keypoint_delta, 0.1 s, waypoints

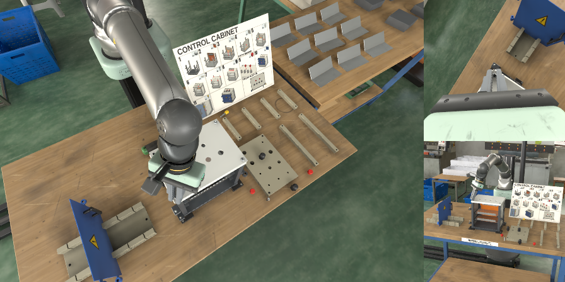R -78 510 121, -13 93 -35, -94 0 34, 9. Base. Camera 750, 2 88 47, 100 -2 0

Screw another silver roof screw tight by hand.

R506501498479500505498500504 B500500500
